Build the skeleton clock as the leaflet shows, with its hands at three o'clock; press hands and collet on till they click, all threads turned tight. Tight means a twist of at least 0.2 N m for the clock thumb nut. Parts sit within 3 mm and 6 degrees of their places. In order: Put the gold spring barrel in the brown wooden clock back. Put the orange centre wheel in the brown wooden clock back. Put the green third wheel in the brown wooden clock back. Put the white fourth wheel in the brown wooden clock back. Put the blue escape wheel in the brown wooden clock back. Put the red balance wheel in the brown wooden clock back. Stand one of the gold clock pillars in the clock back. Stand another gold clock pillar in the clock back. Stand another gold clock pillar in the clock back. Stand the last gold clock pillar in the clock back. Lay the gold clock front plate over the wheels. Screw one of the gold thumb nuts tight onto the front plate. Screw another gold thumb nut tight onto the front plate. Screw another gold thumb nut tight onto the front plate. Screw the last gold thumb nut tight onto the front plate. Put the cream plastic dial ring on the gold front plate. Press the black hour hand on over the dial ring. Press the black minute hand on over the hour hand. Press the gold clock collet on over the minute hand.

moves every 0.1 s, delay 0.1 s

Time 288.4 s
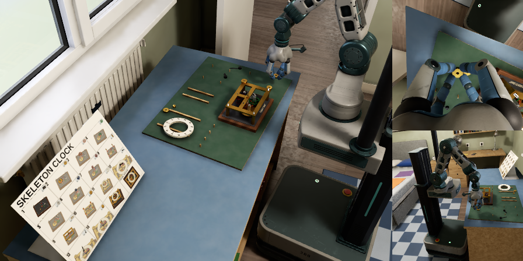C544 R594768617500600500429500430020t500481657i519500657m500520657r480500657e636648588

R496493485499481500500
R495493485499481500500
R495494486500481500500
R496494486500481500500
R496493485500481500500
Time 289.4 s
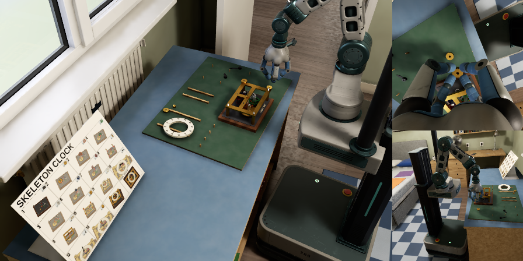C544 R588761602500600500492500400020t500481657i519500657m500520657r480500657e639645580

R496493485500481500500
R496493485500480500500
R495493486500480501500
R495493486500481500500
R496493485500481500500
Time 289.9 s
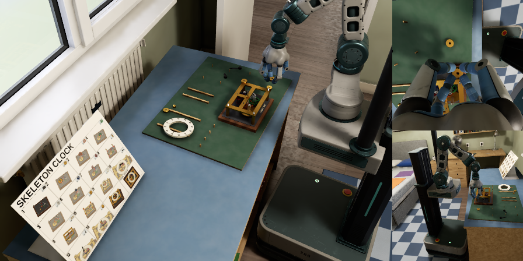C544 R585757595500600500528500404020t500481657i519500657m500520657r480500657e641644578

R496493485500481500500t500503499i494501498r507501497
R496493485499481500500
R496493486499482500500
R496494487500483500500
R498495489500486500500
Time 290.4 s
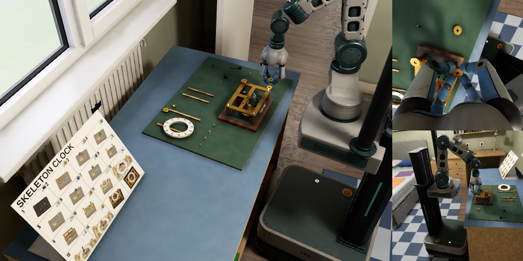C544 R582753588500600499559499419020t500481657i519500657m500520657r481500657e642643576

R499497492500490500500
R499499495500495500500
R500500498500498500500
R501500499
hold
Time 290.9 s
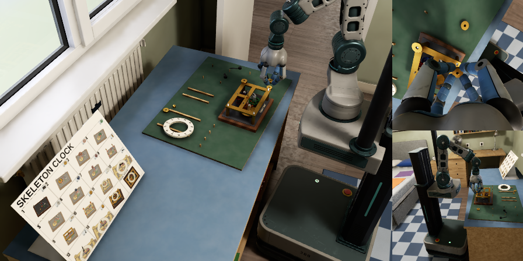C544 R581751585500600500571500430020t500481657i519500657m500520657r481500657e642643576

hold
R501502499500498501500t500506497i490501495m500490496r511501495
R501503499500495501500t500507497i488501494m500489495r513501494
R501506499500490500500i488501494r513501494
R501508499500486500500t500507497i488501494m500489495r513501494
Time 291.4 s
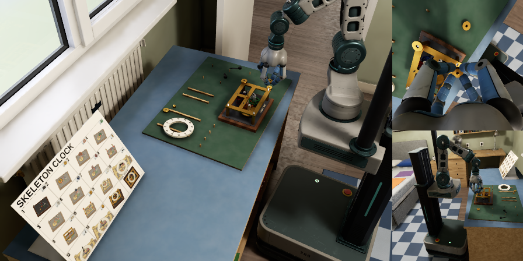C544 R581752585500600500575500434019t500481657i519500657m500519657r481500657e642643576

R501509499500483500500i488501494r513501494e481506503
R501509499501482500500i488501494r513501494
R502509499501484500500
R500508498500487501500
R501508499
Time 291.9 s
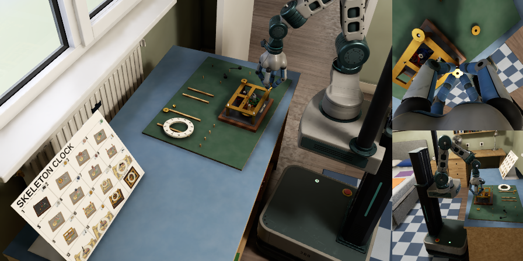C544 R581757585500600500591500458019t500481657i519500657m500519657r481500657e639644576

R502508499500498500500
R501508499
R501507499500504500500
R502504499500523501500
R502501499500543501500
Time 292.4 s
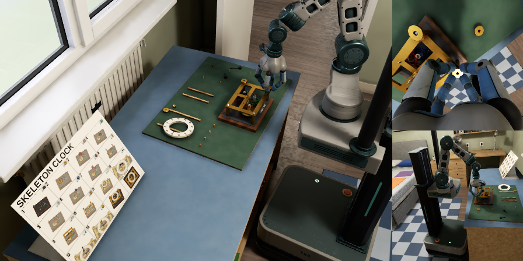C544 R581760584500600500590500457019t500481657i519500657m500519657r481500657e636644576

R502501499500554500500
R501501499500557499500
R501501499500557499500
R501501499500556500500e489507502
R501501499500556500500
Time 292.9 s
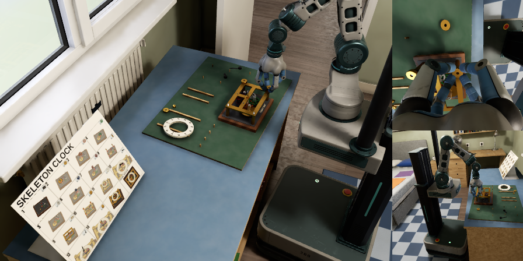C544 R581760584500600500514500401019t500481657i519500657m500519657r481500657e636644576

R502501499500556500500
R501501500500556500500
R501501500500556500500
R501501500500556500500
R501501500500556500500
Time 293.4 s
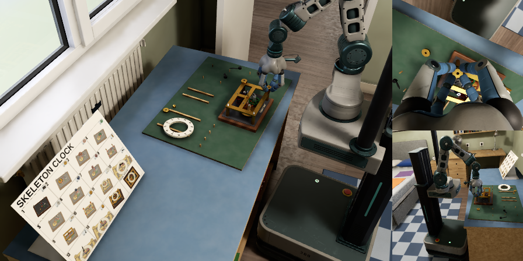C544 R581760584500600500423500437019t500481657i519500657m500519657r481500657e637645576

R501501500500556500500
R501501500500557500500
R501501500500557500500e488507503
R501501500500556500500
R502501500500556500500
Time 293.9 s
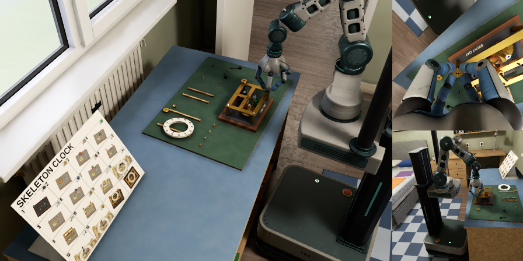C544 R581760584500600500406500534019t500481657i519500657m500519657r481500657e637645575

R501501500500556500500
R502501500500556500500i488501494r512501493
R502501500500556501500i488501494r513501493
R501501500500557501500i488501494r512501493e490506502
R501501500500557500500i488501494r512501494
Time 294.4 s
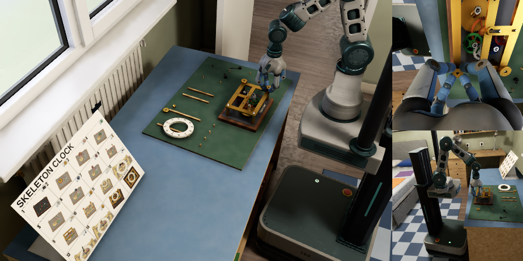C544 R581760584500600500480500598019t500481657i519500657m500519657r481500657e637646575

R502500500500556500500
R502501500500556500500
R502501500500556500500
R502500500500556500500
R502500500501556500500e490507502
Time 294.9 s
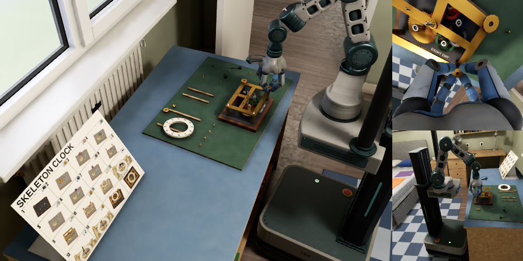C544 R581760584500600499574500568019t500481657i519500657m500519657r481500657e638646575

R502500500501553500500
R502500499500534500500
hold
hold
hold
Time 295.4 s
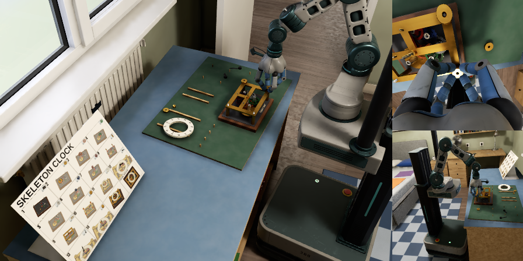C544 R581760584500600500599500513019t500481657i519500657m500519657r481500657e638647574

R502498500500492500500t500503498i494501497m500494497r506501497
R502496500500482500500t500499500i499500500m500499500r499500500
R501496499500467500500t500498500i502500500m500502500r498500500
R501497499500454501500t500497500i504500500m500505500r496500500
R501499499500448501500t500497500i504500500
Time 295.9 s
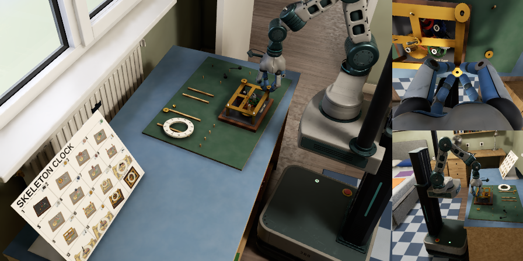C544 R581759585500600499589500546023t500479658i520500657m500520657r479500657e639647574

R501500499500447500500i503500500
R501500499500447500500t500498500i502500500m500502500e487505504
R501501499500447500500i502500500r499500500
R502501499500447500500t500499500m500501500r499500500
R501501500500447500500r499500500
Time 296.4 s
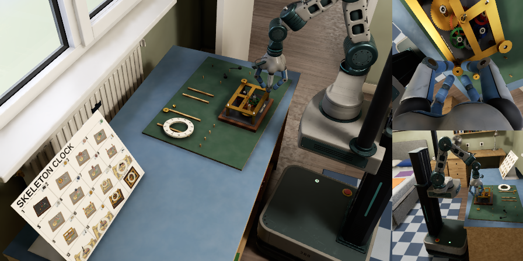C544 R581759584500600500512500599030t500475657i524500657m500524657r476500657e639646575

R501500499500447500500
R502500499500447500500m500501500
R501501499500447500500
R501501499500448500500r499500500
R501500499500448500500
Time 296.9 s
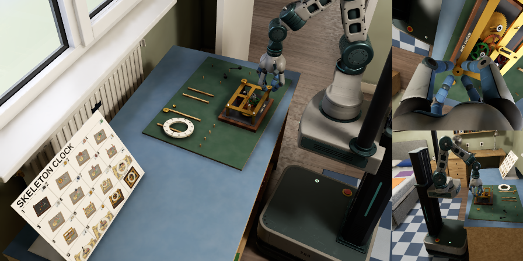C544 R581759585501600500424501565031t500475658i525500657m500525657r475500657e638645575

R501500499500447500500
R501501499500447500500e488505503
R501501499500447500500
R502500499500447500500
R501500499500447500500
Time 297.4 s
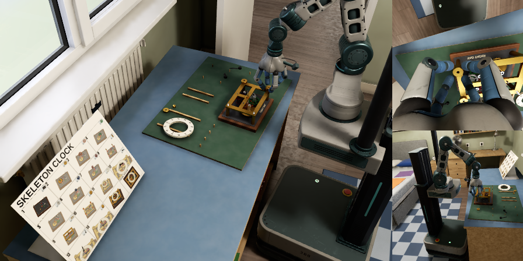C544 R581759585500600500403500475031t500475658i525500657m500526657r474500657e638645575

R501501499500448500500
R501501499500448501500
R501500499500447501500
R502500499501447500500
R501501499501447500500
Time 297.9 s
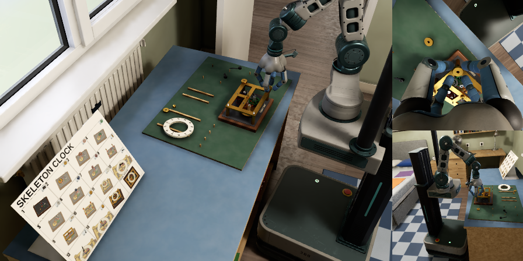C544 R581759585500600500466500406031t500475658i525500657m500526657r474500657e638644576

R501501499500447500500
R501500499500447500500
R502500499500447500500
R501500499500448500500
R501500499500451500500
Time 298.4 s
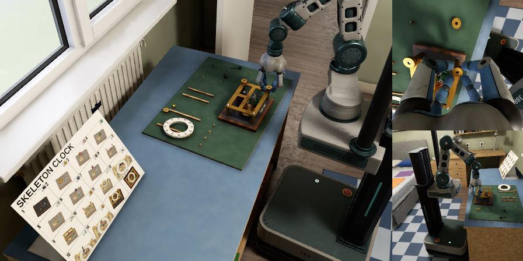C544 R581759585500600500559500419031t500475658i525500657m500526657r474500657e637644576

R501500499500469500500
R502501499501488500500
hold
hold
R501503499500493501500t500505500i495500500m500496500r504500500
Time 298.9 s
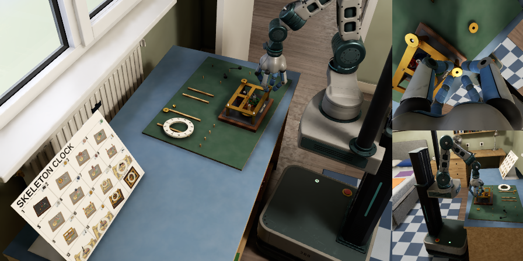C544 R581759585500600500584500446031t500475658i525500657m500526657r474500657e637644576

R501505499500486501500
R501504499500490500500t500505500m500496500r504500500
R501501499500501500500t500505500i495500500m500496500r504500500e486505503
R501500499500523500500t500501500i495500500m500496500r504500500e489506502
R502500499500544500500t500499500i495500500m500501500r504500500
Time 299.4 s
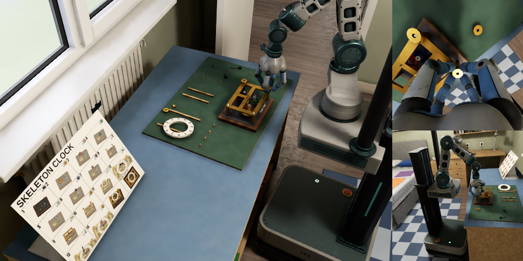C544 R581760585500600500588500452022t500481658i520500658m500521657r479500657e636644576

R502501499500554500500t500503498i497500498m500497498r503500498
R501501499500555500500t500508497i493500496m500493497r507500496
R501501499500556500500t500510496i489500494m500488495r511500494
R501500499500556500500i488500494r512500494
R501500499500555500500m500489495
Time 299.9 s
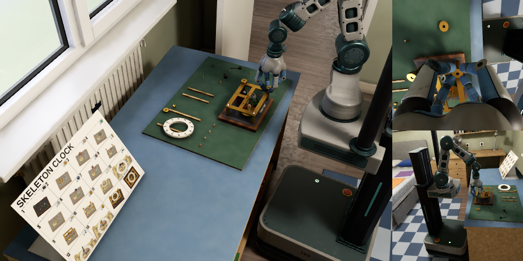C544 R581760585500600500509500400019t500482657i518500657m500520657r480500657e636645576

R501500499500555500500r511500495
R501500499500556500500e490507502
R501500499500556500500
R501500499501556501500
R500500500500556500500
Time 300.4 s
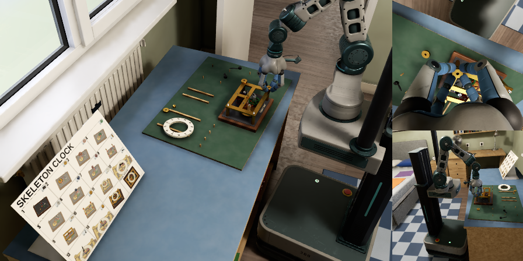C544 R581760584500600500420500440019t500482657i518500657m500520657r480500657e637645575

R501500500500556500500
R501500500500555500500
R501500500500555500500
R501500500500556500500
R501500500500556500500
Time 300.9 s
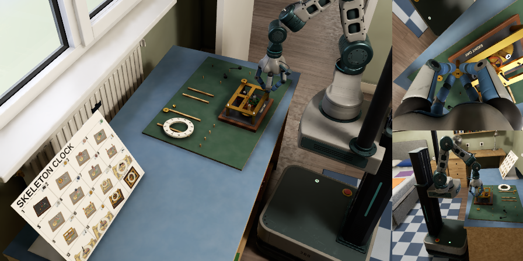C544 R581760584500600500407501536019t500482657i518500657m500520657r480500657e637645575

R501500500501556500500
R502500501501556500500e491506502
R502500500500556500500
R502500500500556501500
R502500500500555500500
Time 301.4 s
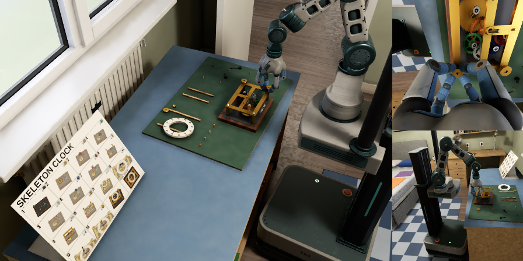C544 R581760584500600500482500598019t500482657i518500657m500520657r480500657e637646575

R502499500500555500500
R502500500500556500500
R502500500501556500500e490505502
R503500500501556500500
R503500500500556500500
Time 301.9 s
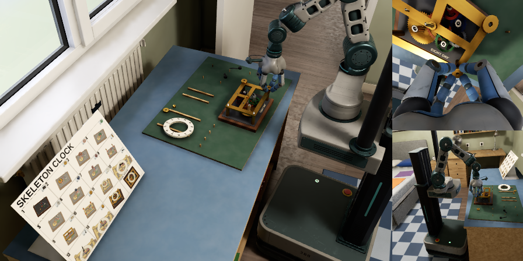C544 R581760584500600500574500567019t500482657i518500657m500519657r480500657e637646575

R502500499500552500500
R502499499500533500500
hold
hold
R502500499500500500500
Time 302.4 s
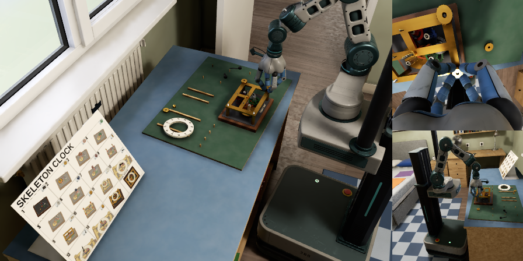C544 R581761585500600500599500513019t500482657i518500657m500519657r480500657e638647574

hold
R502499499500499500500t500506497i491499495m500492496r508499496
R502497499500492500500t500502499i497500499m500497499r503500499
R502495499500482500500t500499500i501500500m500501500r499500500
R502495499500467500500t500497500i503500500m500503500r497500500e492504503
R502497499500454500500t500495500i505500500m500505500r495500500
R502500499500449500500t500494500i506500500m500506500r494500500
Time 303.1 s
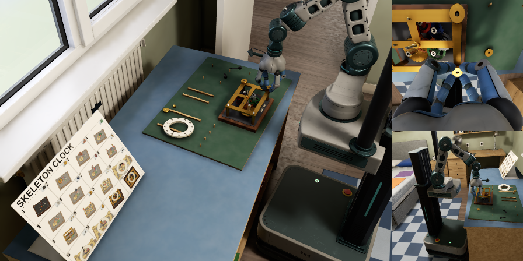C544 R581759585500600500592500539022t500480658i520500658m500521657r479500657e639646574

R500501499500447500500t500495499m500503500r497500500
R501501499500447500500t500498500
R501501499500447500500i501500500
R501501499500447500500t500501500
R501501499500447500500
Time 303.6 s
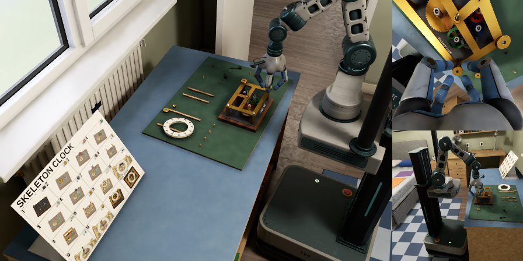C544 R581759585500600500521500598033t500474658i526500658m500525657r474500657e638646575

R501500499500448500500
R501500499500448500500
R502500500500447500500e488505503
R501501499500447500500
R502501499500447500500
